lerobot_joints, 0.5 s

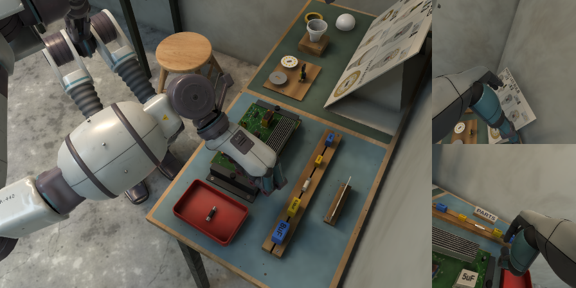R joints 110 30 -78 121 37 -86 72, 700 73 85, 13 4 -99, 96 24 14, 4, tips 24 41 133, 27 76 135, 8 54 93. L joints 25 131 31 141 -99 106 10, 560 393 370, 71 28 -65, 37 -93 0, 119, tips 21 13 152, 30 -130 154, 6 -130 154. Torso joints 278. Base. Camera 973 -188 784, -49 29 -82, 59 80 -6
{"right_j1.pos": 110.5, "right_j2.pos": 29.8, "right_j3.pos": -77.8, "right_j4.pos": 120.8, "right_j5.pos": 37.2, "right_j6.pos": -86.4, "right_j7.pos": 72.1, "right_grip.pos": 3, "right_thumb_x.pos": 23.9, "right_thumb_y.pos": 41.0, "right_thumb_z.pos": 132.8, "right_index_x.pos": 26.9, "right_index_y.pos": 75.6, "right_index_z.pos": 134.9, "right_middle_x.pos": 8.4, "right_middle_y.pos": 54.3, "right_middle_z.pos": 92.8, "left_j1.pos": 25.1, "left_j2.pos": 130.6, "left_j3.pos": 30.6, "left_j4.pos": 141.0, "left_j5.pos": -98.9, "left_j6.pos": 105.9, "left_j7.pos": 10.4, "left_grip.pos": 100, "left_thumb_x.pos": 21.4, "left_thumb_y.pos": 13.5, "left_thumb_z.pos": 151.9, "left_index_x.pos": 29.9, "left_index_y.pos": -129.6, "left_index_z.pos": 153.6, "left_middle_x.pos": 5.8, "left_middle_y.pos": -130.1, "left_middle_z.pos": 154.5, "t1.pos": 277.9, "forward.pos": 0.0, "left.pos": 0.0, "turn_left.pos": 0.0}

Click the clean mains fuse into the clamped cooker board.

{"right_j1.pos": 112.0, "right_j2.pos": 17.2, "right_j3.pos": -78.9, "right_j4.pos": 106.7, "right_j5.pos": 41.3, "right_j6.pos": -87.3, "right_j7.pos": 70.1, "right_grip.pos": 3, "right_thumb_x.pos": 23.8, "right_thumb_y.pos": 41.1, "right_thumb_z.pos": 132.8, "right_index_x.pos": 26.8, "right_index_y.pos": 75.6, "right_index_z.pos": 134.8, "right_middle_x.pos": 8.4, "right_middle_y.pos": 54.5, "right_middle_z.pos": 92.6, "left_j1.pos": 25.3, "left_j2.pos": 130.6, "left_j3.pos": 30.7, "left_j4.pos": 141.0, "left_j5.pos": -98.9, "left_j6.pos": 105.8, "left_j7.pos": 10.3, "left_grip.pos": 100, "left_thumb_x.pos": 21.3, "left_thumb_y.pos": 13.5, "left_thumb_z.pos": 151.9, "left_index_x.pos": 30.0, "left_index_y.pos": -129.5, "left_index_z.pos": 153.6, "left_middle_x.pos": 5.8, "left_middle_y.pos": -130.1, "left_middle_z.pos": 154.5, "t1.pos": 277.2, "forward.pos": 0.0, "left.pos": 0.0, "turn_left.pos": 0.0}
